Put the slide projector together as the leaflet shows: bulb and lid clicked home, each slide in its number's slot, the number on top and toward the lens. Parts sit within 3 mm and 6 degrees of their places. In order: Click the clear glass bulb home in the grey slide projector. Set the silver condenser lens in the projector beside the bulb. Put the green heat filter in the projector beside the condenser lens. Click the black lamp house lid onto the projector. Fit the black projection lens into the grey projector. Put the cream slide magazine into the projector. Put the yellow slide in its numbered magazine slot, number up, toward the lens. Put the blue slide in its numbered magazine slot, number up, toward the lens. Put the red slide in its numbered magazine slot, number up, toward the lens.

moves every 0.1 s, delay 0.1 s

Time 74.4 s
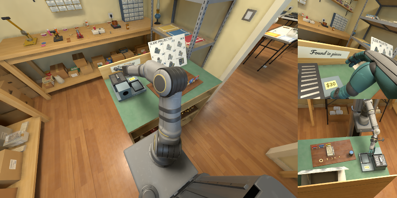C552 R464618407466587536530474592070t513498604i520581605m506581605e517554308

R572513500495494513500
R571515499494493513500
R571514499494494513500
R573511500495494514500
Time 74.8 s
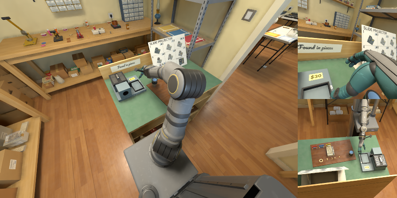C552 R488622407451582528527483595070t513498604i520581605m506581605e529552303

R573510501495494514500
R573511501495494514500e538519501
R565513501495494513500
R555516501496494511500
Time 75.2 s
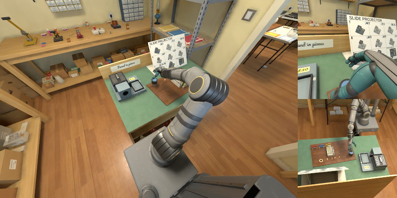C552 R511626406436575519522493597070t513498604i520581605m506581605e546558303

R531518502497496508500
R507520503498497505500
R492515503
R491509502499499501500
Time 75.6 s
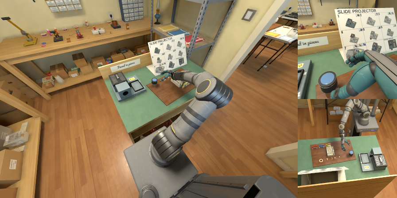C552 R524632406427568513517499599070t513498604i520581605m506581605e553565305

hold
hold
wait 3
R499500501
hold
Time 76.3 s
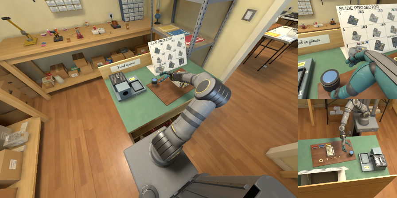C552 R523634407427567512516500599070t513498604i520581605m506581605e554566307

hold
hold
R492506502
R485512504
R481515504
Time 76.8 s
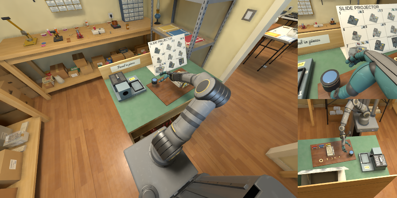C552 R522634407427567512516500599070t513498604i520581605m506581605e554566307

R483514504e506511507
R485512503
R486512503
R487511503
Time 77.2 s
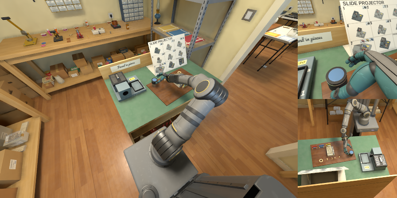C552 R516639408427567511516500599070t513498604i520581605m506581605e555570310

R488511502
R492507501
hold
hold
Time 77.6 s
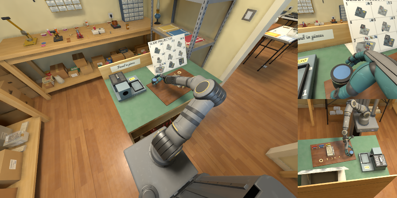C552 R512643409427567511516500599070t513498604i520581605m506581605e556572312

Rt500505500i500497500m500497500
Rt500507500i500495500m500495500
Rt500507500i500495500
Rt500507500i500495500m500495500
Rt500506500i500495500m500495500
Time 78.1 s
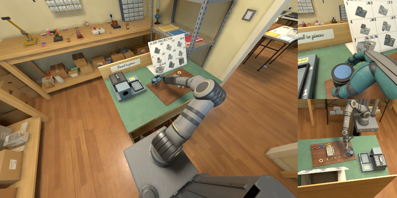C552 R512643409427567512516500599060t513504604i520576605m506577605e556572312

Rt500506500i500495500m500495500
Rt500505500i500495500m500495500
Rt500505500i500495500m500495500
R499500501t500499500i500495500m500495500
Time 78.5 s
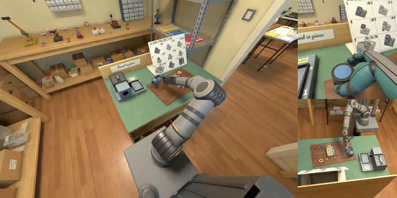C552 R512643409427567512516500599048t513510604i520571605m506571605e556572312

Rt500500501i500499500m499500500
Rt500507500i500498500m500498500
Rt501515499i500496500m500496499
R500499500t501519497i499493499m500493498
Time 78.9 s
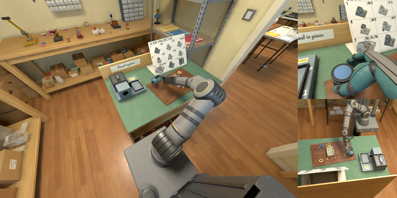C552 R512643409427567512516500599047t513509605i520568605m505569605e556572312

R500494500t501517497
R500488500t501517497i499490499m500491498
R499480500
R499476500
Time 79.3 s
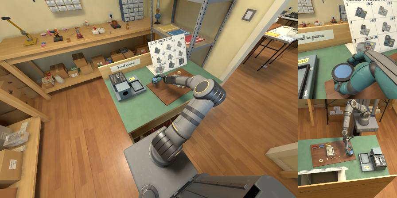C552 R512641409427567512516500599044t512512604i520569605m506569605e555571311

R500475500
R500477500
R500484500
hold
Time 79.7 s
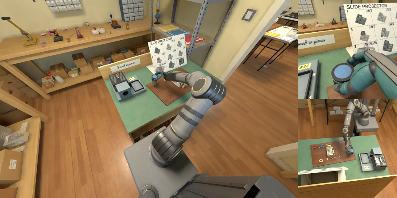C552 R512634409427567512516500599044t512512604i520568605m506569605e551566309

hold
hold
hold
R498492498502497498500
R495486494505494495500e501495492
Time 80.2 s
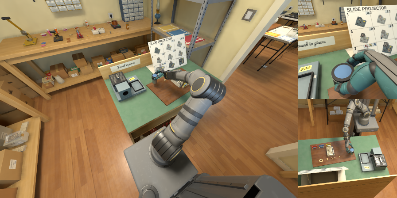C552 R512632409427567512516500599044t512512604i520568605m506569605e550565309

R489486487509490492500
R484493480512486490500
R481498475513484489500
R481500473514483489500
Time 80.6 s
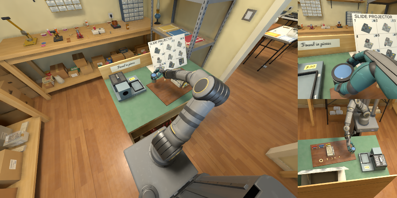C552 R509628405431572511506491599044t512512604i520568605m506569605e551563305

R480500473514483489500
R480500473514483489500
R480500474514483489500e516506487
R480501473514483490500
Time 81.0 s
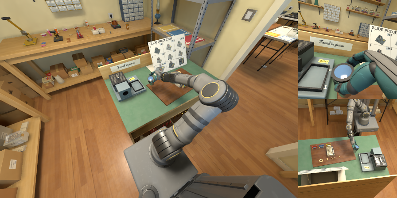C552 R503629396439579510484475596044t512512604i520568605m506568605e555563300

R481501473515483491500
R481501472516483493500
R481501473517483493500
R481501473517483494500
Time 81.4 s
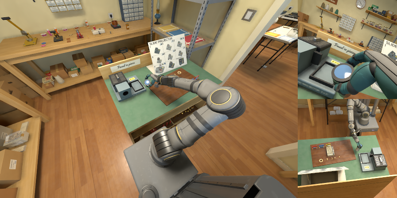C552 R496629387446583513463462585044t512512604i520568605m506568605e562567296

R481501473517483495500
R481501473517483496500
R481501473517483497500
R481501473518483497500e513518494
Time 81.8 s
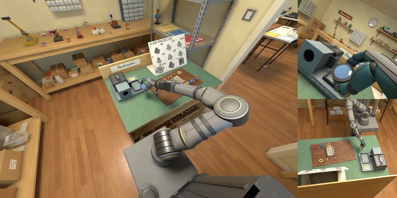C552 R490630378448583520445450566044t512512604i520568605m506568605e569574292

R481501473518483497500
R481501473518483497500
R481502473517483498500e507512499
R482503473517483499500e507514500
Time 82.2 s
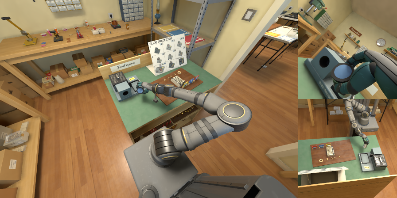C552 R484630369447580527432440542044t513512604i520568605m506568605e573580291

R483505474517483501500e507514502
R484507475518483503500e507518505
R485512477517483504500e505519510
R486517479517483505500e503518515
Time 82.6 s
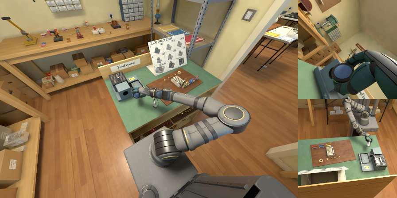C552 R477631360441574532426434515044t513511604i520568605m506568605e576585291

R487521481517483505500e501518519
R487522483516483506500e498516523
R487520490515484506500e494513527
R486517498513486505500e490510531
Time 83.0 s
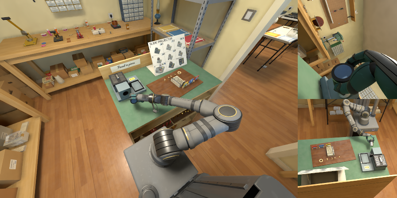C552 R472637353430563533430430486044t513511604i520568605m506568605e577592297

R485511509510490504500e486503532
R486505515507493502500e486504529
R490501514e489500519
hold
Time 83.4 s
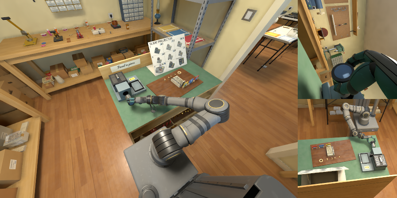C552 R467642354422555531437429468044t513511605i520568605m506568605e573595307

hold
hold
hold
R499499500503502502500t501518497i499492499m499492499
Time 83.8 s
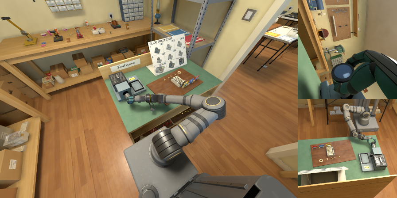C552 R466641356422554531438430466044t513511605i520568605m506568605e571595310

R498499501505503503500
R496499504
R494499508
R494500510501501501500
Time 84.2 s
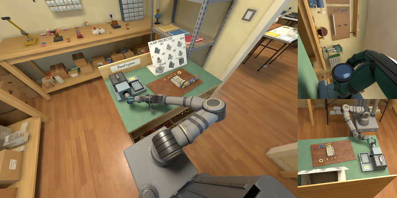C552 R465641356421551535439430465044t513511605i520568605m505568605e573597309

R495500509
R496500508
R496499507500500500500
R495499508
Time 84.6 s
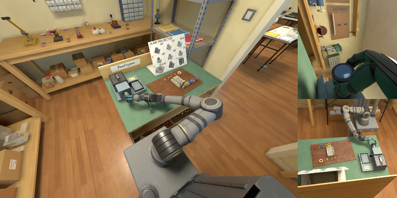C552 R464641360421550536439429465044t513511605i520568605m505568605e571599311

R494499509
R494500512
R492500513
R492500515
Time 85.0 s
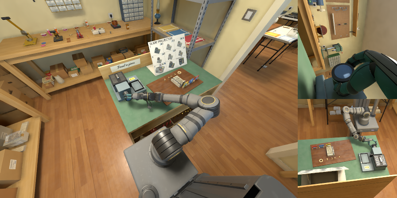C552 R462641363421550535439429464044t513511605i520568605m505568605e570599314

R491499515e493507511
R492499514e493506510
R493499512
R495500509
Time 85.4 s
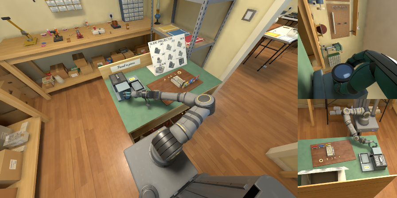C552 R459641367421550535439429464044t513511605i520568605m505568605e567601318

R497500506t499518497
hold
R499499502
hold
hold
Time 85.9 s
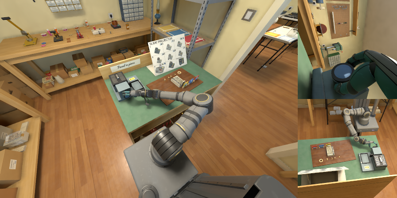C552 R458641369421550535439429464044t513511605i520568605m505568605e565601320

R499500502t499509499i500496500m500496500
Rt500501500i499500500m499500500
Rt500499500i500501500m500501500
Rt500499500i500502500m500502500
Rt499498500i500502500m500502500
Rt500498500i500503500m500503500
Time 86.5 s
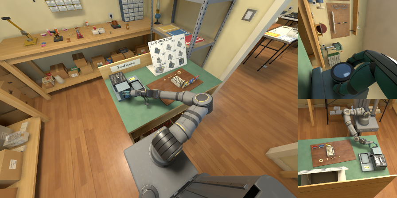C552 R458641370421550535439429464048t513509605i520570605m505569605e565601320

Rt499491500i500508500m500510500
Rt500492500i500507500m500511500
Rt500494500m500510499
Rm500504499
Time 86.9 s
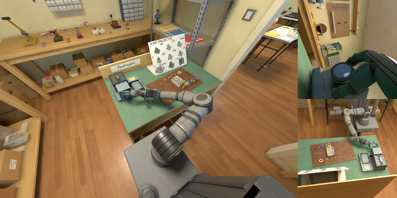C552 R458641370421550536439429464064t513502605i520577605m505579606e565601320

R503498498m500498500
R509495493
R518491488
R525487483
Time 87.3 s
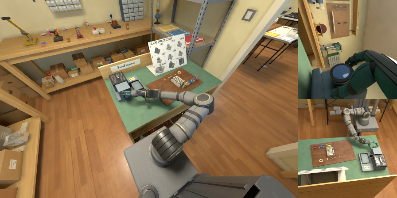C552 R459641368421550536439429464065t513500605i520578605m505579605e566600319

R527486481t500494500i500507500m500506500
R526486482t500489499i500511499m500511500e514483472
R519490486e510488478
Re506494487
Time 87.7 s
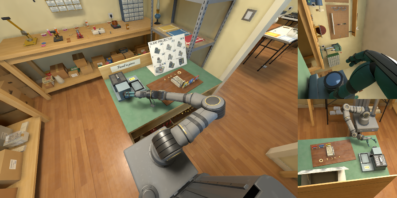C552 R468636362421550536439429465081t513493604i520586605m505586606e571594310

hold
R500500500
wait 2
R500488503499504499500
R500476506498508498500
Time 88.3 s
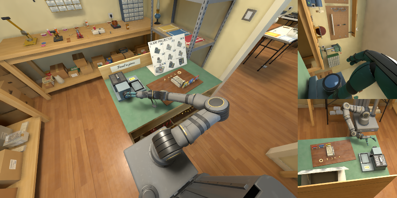C552 R470635361421550536439429464081t513490603i520588604m505589605e572593307

R501462512497513497500e503480479
R502457519497517497500
R505457531497520496500
R506461540497521496500
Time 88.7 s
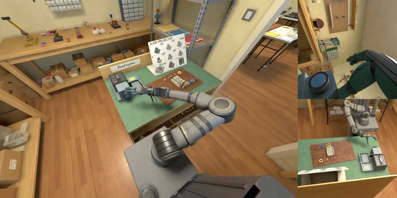C552 R471625364428554544433430475081t513490603i520588604m505589605e573587301

R507465546497521496500
R507468546497520496500
R506473539497517497500
R504479530498513498500
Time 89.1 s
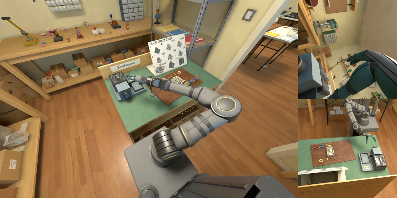C552 R474612379443559557426433494081t513490603i520588604m505589605e570580299

R502488518499508499500
R501494510
hold
hold
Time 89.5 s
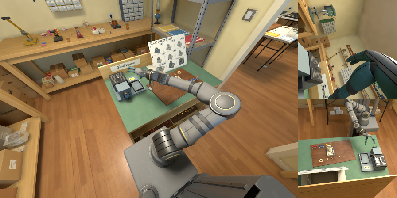C552 R475607387451562562424435505081t513490603i520588604m505589605e568577301

R500500500
hold
B500495500
B500486500
B500475500
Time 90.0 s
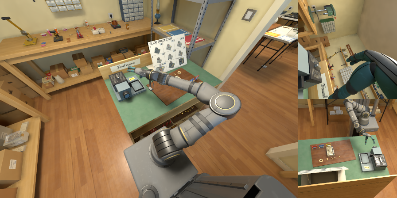C552 R475607387451561562424435505081t513490603i520588604m505589605e569578301

B500466500
B500456500
B500448500
B500440500
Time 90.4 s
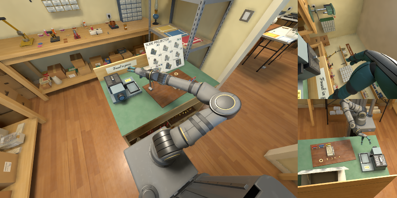C552 R475607387451561562424435505081t513490603i520588604m505589605e569578301

B500434500
B500429500
B500427500
B501425500
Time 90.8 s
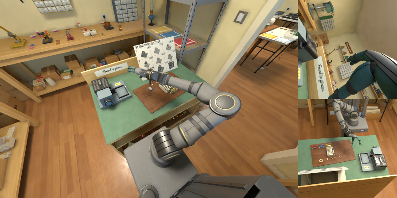C552 R475607387451561562424435505081t513490603i520588604m505589605e569578301

B501425500
B500426500
B500429500
B500434500
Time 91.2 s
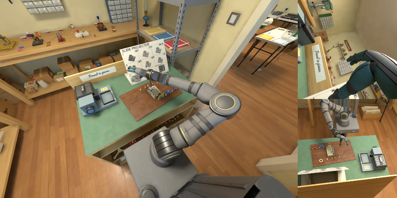C552 R475607387451561562424435505081t513490603i520588604m505589605e568578300

B500440500
B500447500
B500455500
B500465500
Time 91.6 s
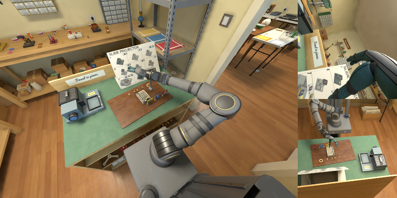C552 R475607387451561562424435505081t513490603i520588604m505589605e568578300

R498500500 B500475501
B500486501
hold
hold
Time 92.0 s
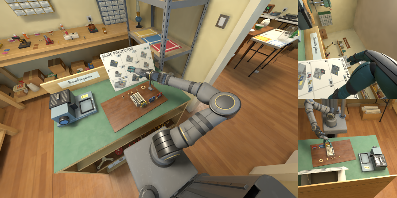C552 R475607387451561562424435505081t513490603i520588604m505589605e568578300

hold
hold
hold
hold
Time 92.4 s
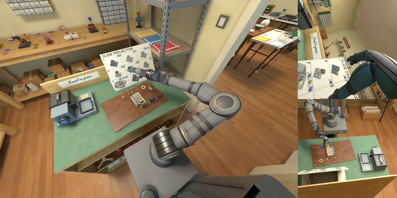C552 R475607387451561562424435505081t513490603i520588604m505589605e568578301

Re496493499
Re493488498
R500501500499502498500
R500502499497506494500
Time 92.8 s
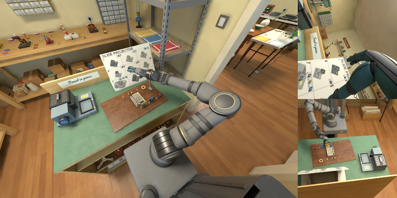C552 R475607387451561562424435505081t513490603i520588604m505589605e567576300

R501504498494510490500
R502506497492514487500
R502507497491515485500
R502508497490516485500
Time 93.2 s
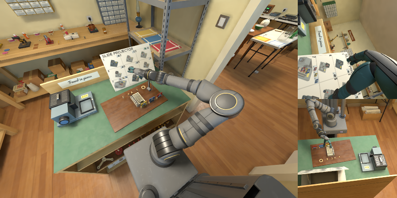C552 R476609386466570563419445518081t513490603i520588604m505589605e565571298

R502507498490516484500
R501508498490517484500
R501507498491517484500
R500507497491517485500
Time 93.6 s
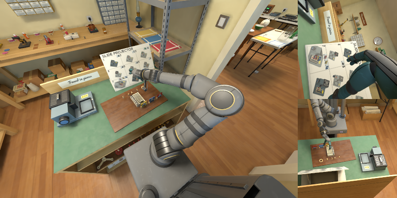C552 R478612385492581558416464539081t513490603i520588604m505589605e555560294

R500506497491517486500
R499505496491518487500
R498503496492520488500
R496502495492521490500
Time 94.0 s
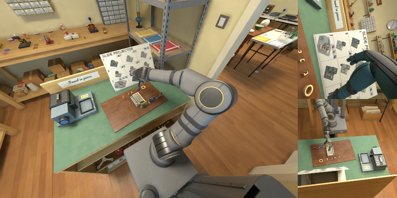C552 R479614384517586548421482559081t513490603i520588604m505589605e545554293

R495501495492521491500
R493500494493522492500
R493499494493522493500
R493497493494523494500
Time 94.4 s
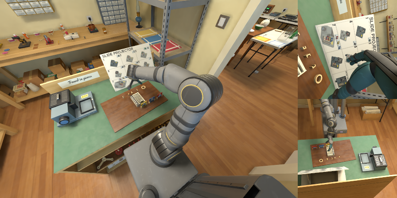C552 R478615381536587533438496578081t513490603i520588604m505589605e532549293

R493497494494523494500
R493497494495523494500
R493499494495523494500
R493500494495523494500
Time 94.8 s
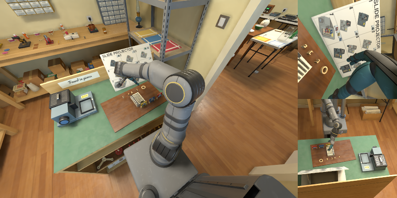C552 R476614378549586516461505592081t513490603i520588604m505589605e522549296

R493501495495523495500
R494502496496523496500
R495504498498523497500
R496507499500524499500
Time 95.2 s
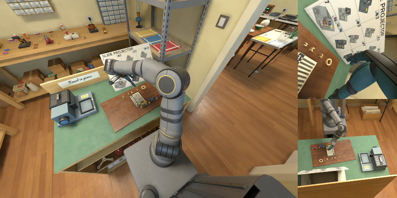C552 R474614376555583497488512599081t513490603i520588604m505589605e518554307

R496510502502524501500e485518524
R496512503504524502500
R497514505505523503500
R498515506506523504500
